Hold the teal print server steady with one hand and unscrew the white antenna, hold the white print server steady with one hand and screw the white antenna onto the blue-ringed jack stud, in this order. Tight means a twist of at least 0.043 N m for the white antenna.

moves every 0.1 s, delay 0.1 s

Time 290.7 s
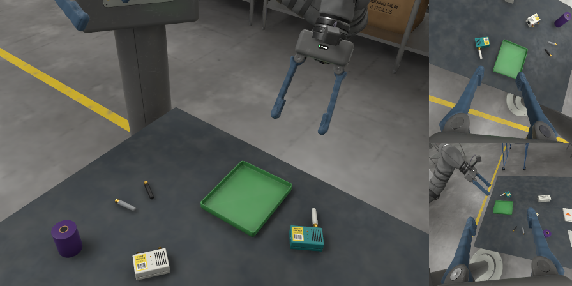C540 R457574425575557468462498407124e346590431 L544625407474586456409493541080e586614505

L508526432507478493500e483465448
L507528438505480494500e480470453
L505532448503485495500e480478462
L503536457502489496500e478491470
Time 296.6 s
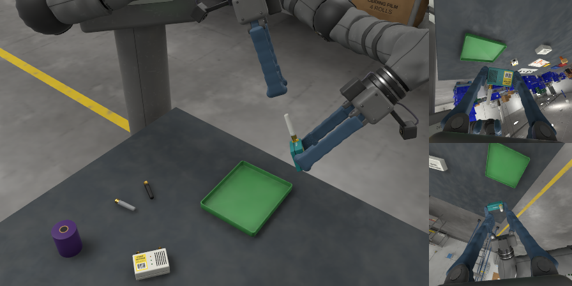C540 R532602403533588467518529594030e431572425 L542626388429568483487463408058e574601479

R506514494e501503500 L499498501503499502500
R503508496500500499500e499501499
L500500500
hold
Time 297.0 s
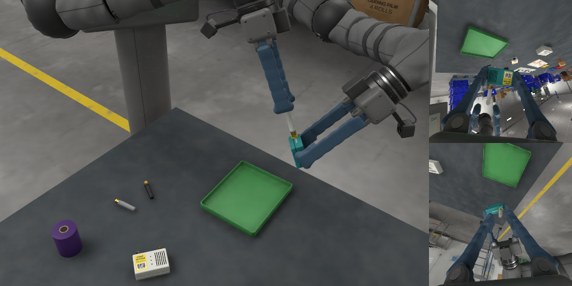C540 R535608400533588466521528594030e433574426 L541625388427566484491468406058e573602478

hold
R501503499500500500492
R503507498
R505513496
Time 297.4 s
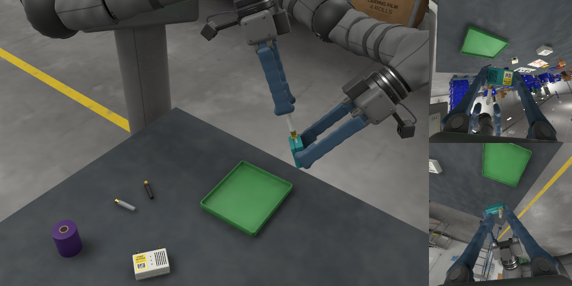C540 R535608400533588467521527594030e433574426 L541625388427566484491468406058e573602478

R507518494
R508521492
R508522492
R507519493500499499500
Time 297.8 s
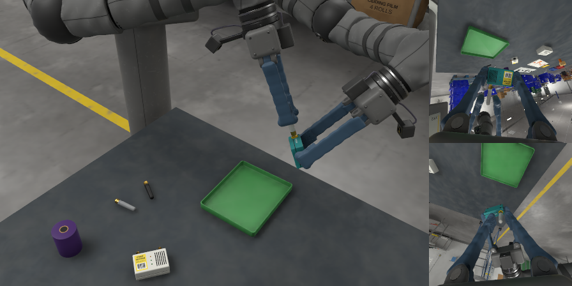C540 R537614398533588467521527594022e435577426 L541625388427566484491468406058e573602478

R506516494
R504511496
R503507497
hold
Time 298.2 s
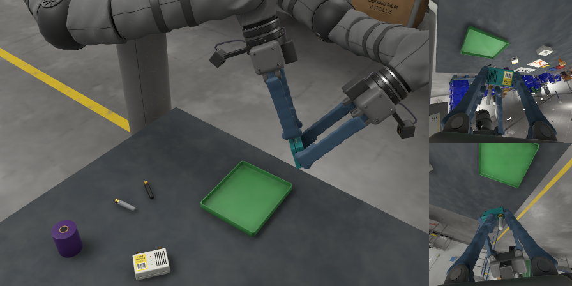C540 R539619396534588467521527594022e436580427 L541625388427566484491468406058e573602478

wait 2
R500500501500500500478
hold
R500500500
hold
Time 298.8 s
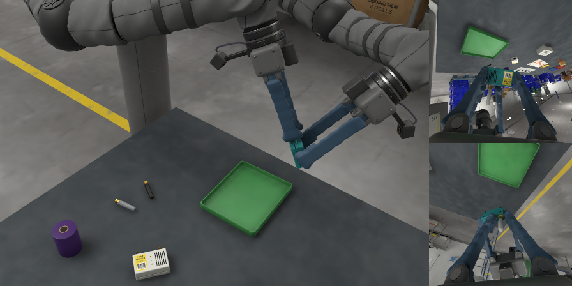C540 R539620396534588467521527594022e436581427 L541625388427566484491468406058e573602478

hold
hold
hold
hold
R500499500492479508500e497485498
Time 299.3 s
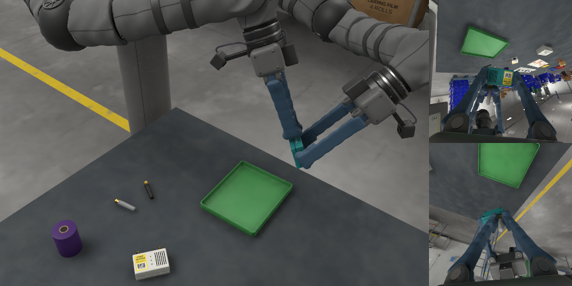C540 R539620396534588467521527594008e436581428 L541625388427566484491468406058e573602478

R500499500484457516500e496477497
R500499500477439523500
R500500500475434524500
R500500500474433525500
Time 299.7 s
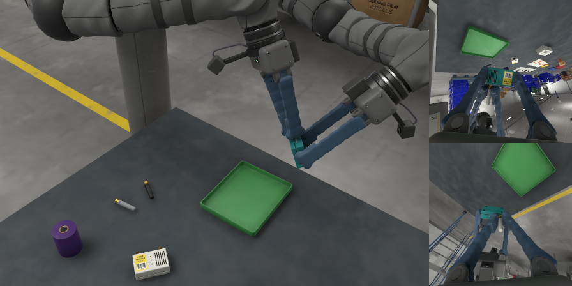C540 R539620396534588468471542586008e435575427 L541625388426566484491468406058e573602478

R500499500474433525500
R500499501474433525500
R500499501474433525500
R500500501474433524500
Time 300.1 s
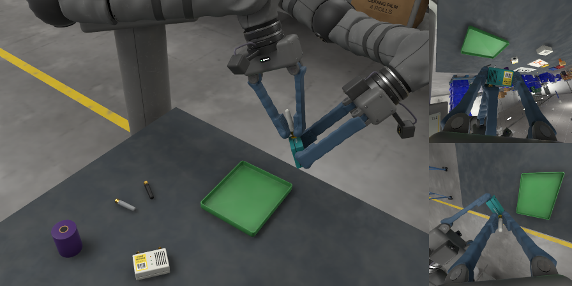C540 R539620396534588468413542525008e435568427 L541625388426566484491468406058e573602478

R500500501474433524500
R500500500474433525500e499489501
R499499500474432525500e500490501
R499500500474432525500
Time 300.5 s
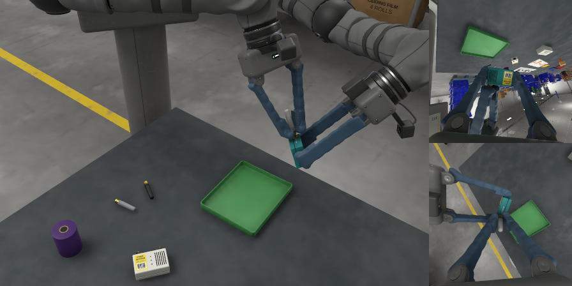C540 R539620396534588467417512446008e434563427 L541625388427566484491468406058e573602478

R499500500474432525500
R499500500474433525500
R500500500474433525500
R499499500474433525500
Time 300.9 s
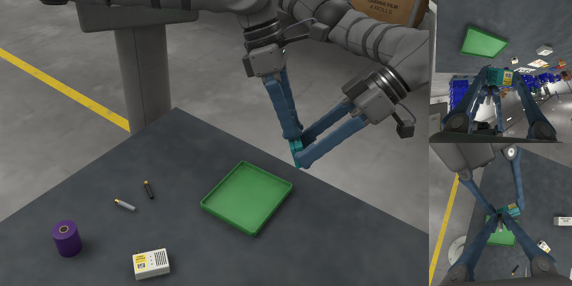C540 R539620396534588467482472406008e434559428 L541625388427566484491468406058e573602478

R499499500474433525500
R499499500474433525500
R499500500474433525500
R500500500474433525500
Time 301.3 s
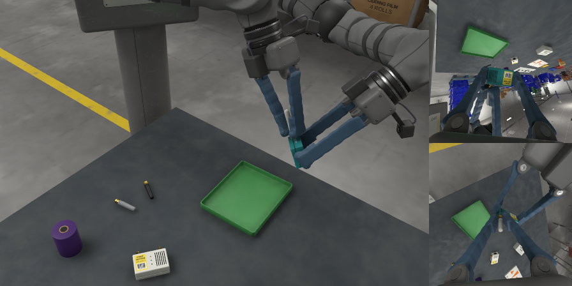C540 R539620396534588467559453434008e435555429 L541625388427566484491468406058e573602478

R499499499474433525500
R500499499474432525500
R499499499474432525500
R500499499474432525500
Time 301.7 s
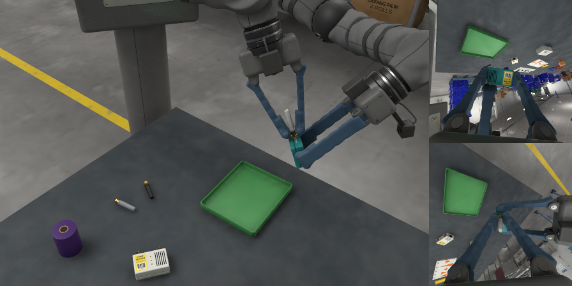C540 R539620396534588468594468511008e436551430 L541625388427566484491468406058e573602478

R499499500475436523500
R500499500482454517500
hold
hold
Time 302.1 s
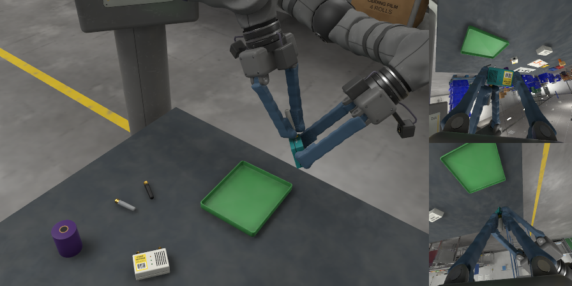C540 R539620396534588468569500572008e436549431 L541624388427566484491468406058e573602478

hold
hold
R500499500500501499510
R500499500500503499509
R500499500502507497500
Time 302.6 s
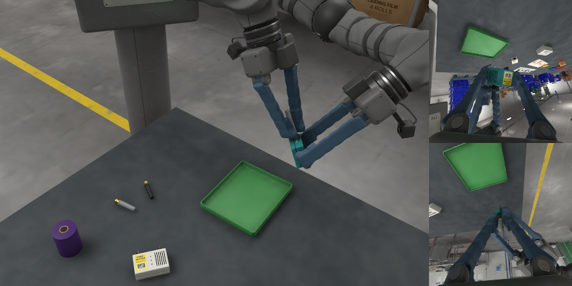C540 R539620396534588468567501574008e436549431 L541624388426566484491468406058e573602478

R500500500506515495500
R500500500512531488500
R500501500519548482500
R500501500523559478500e498510496
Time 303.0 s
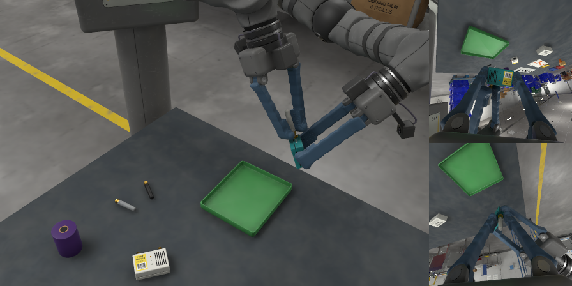C540 R539619396534588467581490557017e436549431 L541625388427566484491468406058e573602478

R500501500525564476500e498511495
R500500500525565476500
R499500500525566476500
R500500500525565476500
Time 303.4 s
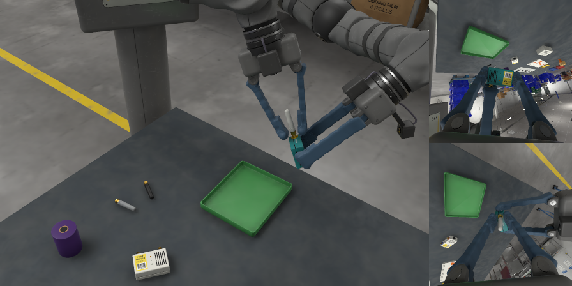C540 R539619396534588467590459483017e435552430 L541625388427566484491468406058e573602478

R500500500525565476500
R500500500525565475500
R500500500525566475500
R500500500525566475500
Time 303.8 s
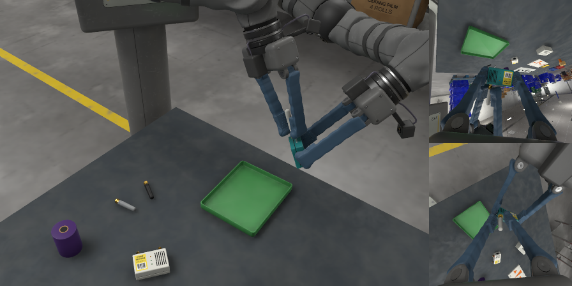C540 R539619396534588467538456419017e435555429 L541625388427566484491468406058e573602478

R500500500525566476500
R500501500525565476500e499516496
R500500500525565476500
R500500500525565476500
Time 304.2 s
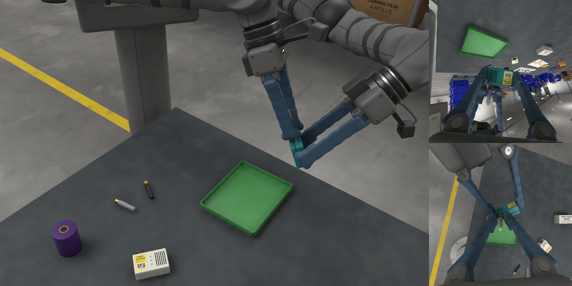C540 R539619396534588467460482410017e434558428 L541625388427566484491468406058e573602478

R500500500525566476500
R500501500525566476500
R500500500525566475500
R500500500525565475500
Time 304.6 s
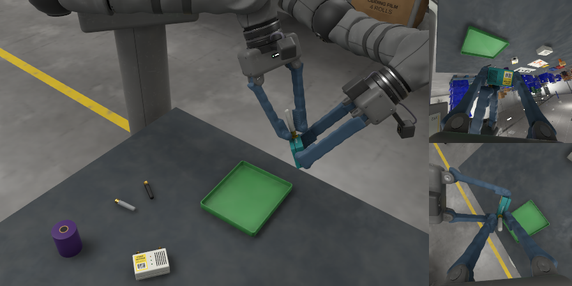C540 R539619396534588467409521463017e434564427 L541625388427566484491468406058e573602478

R500500500525565476500
R500500500525565476500
R501500500525566476500
R500501500525566476500
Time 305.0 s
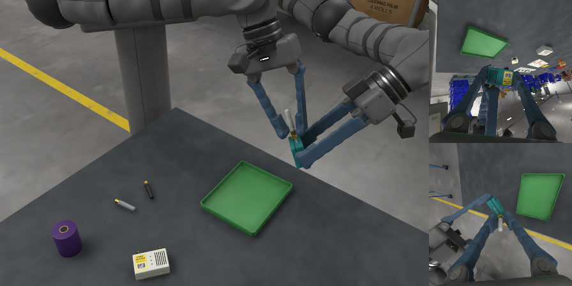C540 R539619396534588467421546541017e434569426 L541625388427566484491468406058e573602478

R500501500525566476500
R500501500525565476500e502513501
R500500500524562477483
R500499500517545483500
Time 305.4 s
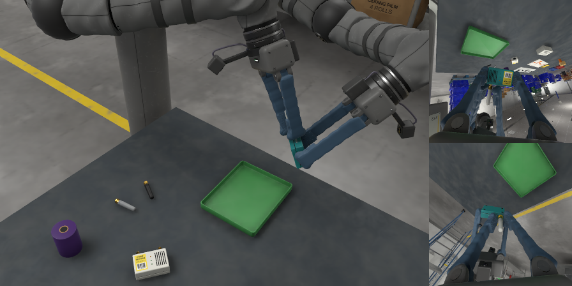C540 R539620396534588467487539591017e435575427 L541625388427566484491468406058e573602478

R500500500510526490500
hold
hold
hold
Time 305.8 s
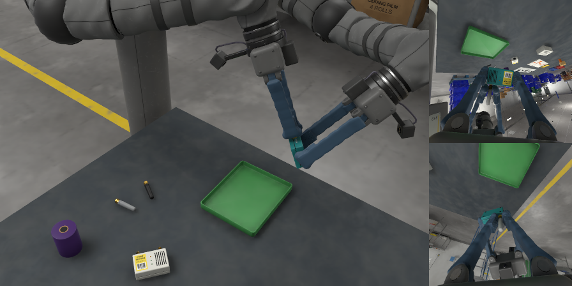C540 R539620396534588467521527594008e435577427 L541625388427566484491468406058e573602478

hold
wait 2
R500499500492479508500
R500499500483457516500
R499498501477440522500
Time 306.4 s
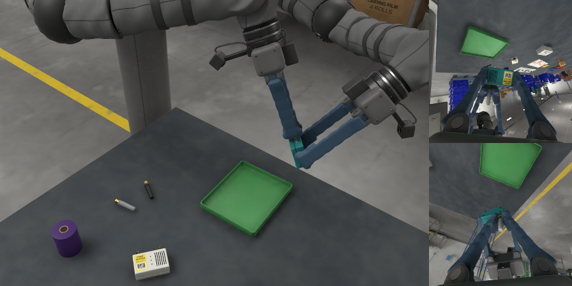C540 R539619396534588467510531595008e435577427 L541625388427566484491468406058e573602478

R499498501475434524500
R499497501474433525500
R499497501474433525500
R499497501474433525500
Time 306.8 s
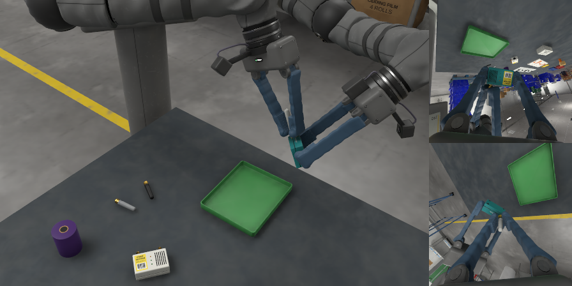C540 R539619396534588468436547561008e434570426 L541624388426566484491468406058e573602478

R499498501474433525500
R500498501474433525500
R500498501474433525500
R500498501474432525500
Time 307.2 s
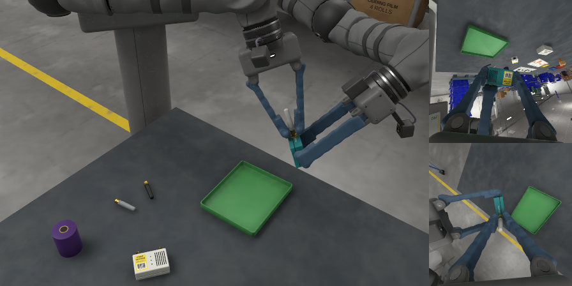C540 R539619396534588467406530484008e434564427 L541624388426566484491468406058e573602478

R499498501474432525500
R499498501474432525500
R499498501474433525500
R499499501474433525500
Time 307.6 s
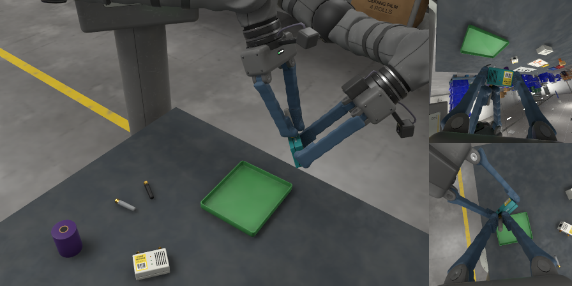C540 R539619396534588468444491418008e434558428 L541624388426566484491468406058e573602478

R499499501474433525500
R499498501474432525500
R499498501474432525500
R499498501474433525500
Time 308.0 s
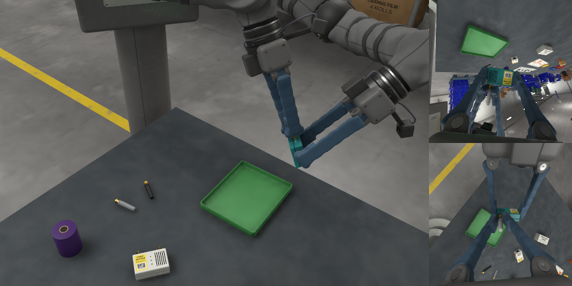C540 R539619396534588467523459412008e435554429 L541624388426566484491468406058e573602478

R499498501474433525500
R499498501474433525500
R499498500474433525500
R499498500474433525500
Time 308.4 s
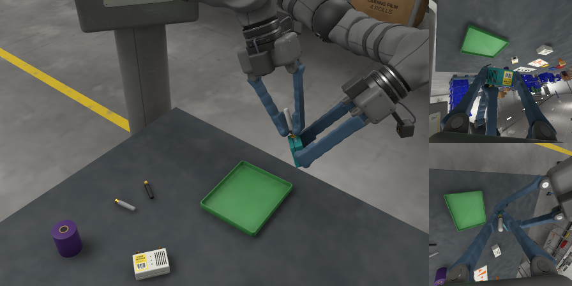C540 R539619396534588467585456470008e435551430 L541624388426566484491468406058e573602478

R499498500474433525500
R500498500474432525500
R500498500475436524500
R500498500482454517500
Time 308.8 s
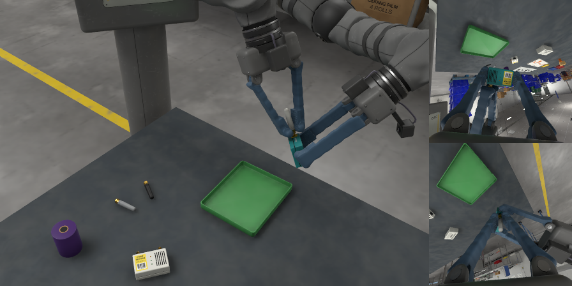C540 R539619396534588468585485550008e435548431 L541624388426566484491468406058e573602478

R500498501490475509500
hold
hold
hold
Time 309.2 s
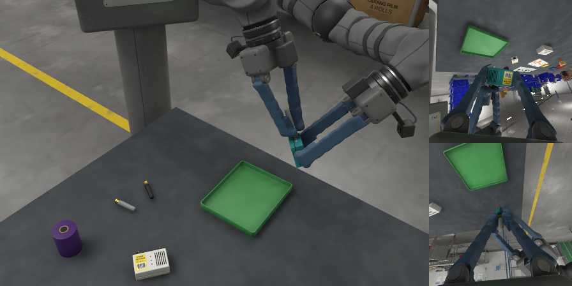C540 R539619396534588468567502574008e436547432 L541624388426566485491468406058e573602478

hold
R500500500500501500510
R500501499501503499509
R500501499503508497500
R500501499506515494500
R500500500512531488500 L500500500499500500500
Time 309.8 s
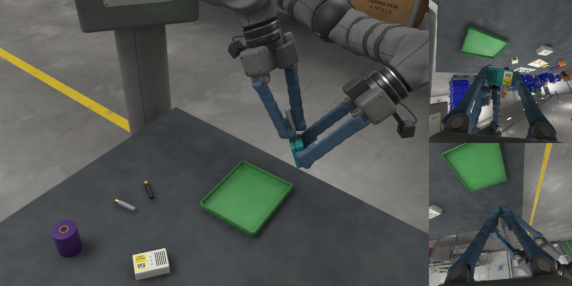C540 R539619396534588467570499571018e436547432 L541625388427566484491468406058e573602478

R500501501518547483500e499508497
R500500500523559478500
R500500500525564477500 L500500500
R500501499525566476500
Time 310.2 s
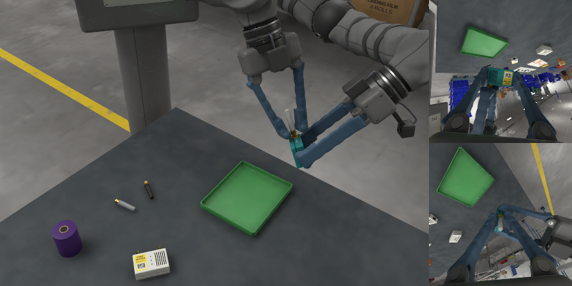C540 R539619396534588467593473524017e436549431 L541625388427566484491467406058e573602478

R500500500525566476500
R500501500525566476500
R500500500525565475500
R500501500525565475500
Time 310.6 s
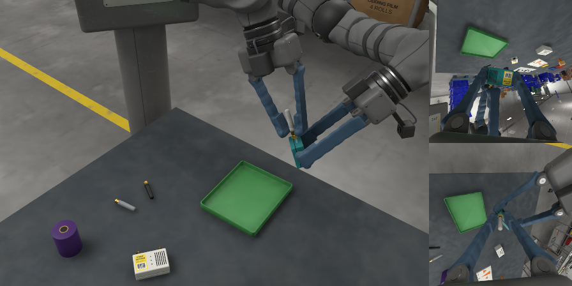C540 R539619396534588467570453446017e435552430 L541625388427566484491467406058e573602478

R500500500525565476500
R500500500525566476500
R500500500525566476500
R500500500525566476500
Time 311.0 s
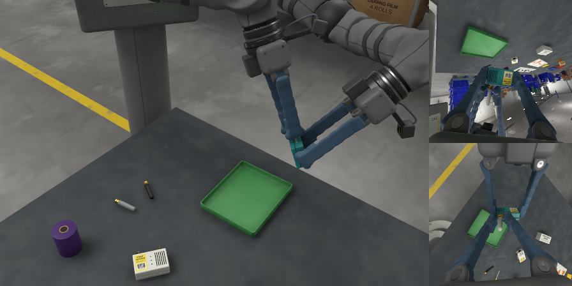C540 R539619396534588467499466406017e435555429 L541625388427566484491467406058e573602478

R500500500525565475500
R500500500525565475500
R500500500525565476500e499517496
R500500500525566476500
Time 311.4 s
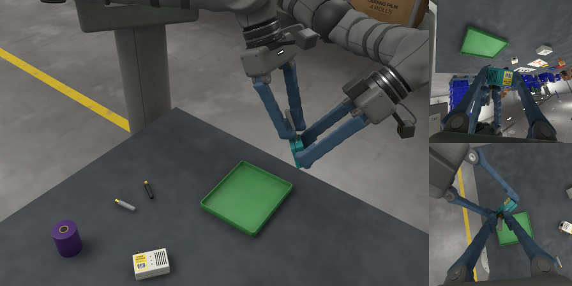C540 R539619396534588467428502430017e434558428 L541625388427566484491467406058e573602478

R500501500525566476500
R500501500525566476500
R500500500525565476500
R500500500525565476500
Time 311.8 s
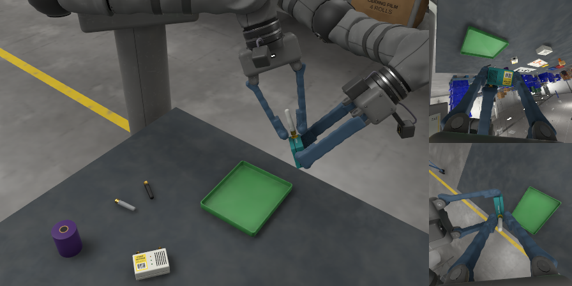C540 R539619396534588467407537503017e434564427 L541625388427566484491467406058e573602478

R500500500525565476500
R500500500525566476500
R500500500525566476500
R500500500525566476500
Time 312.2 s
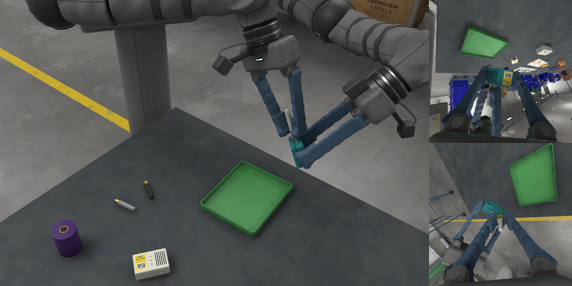C540 R539619396534588467450546573017e434569426 L541625388427566484491467406058e573602478

R500500500524562477483
R500500500517545483500
R500501500510526490500
hold
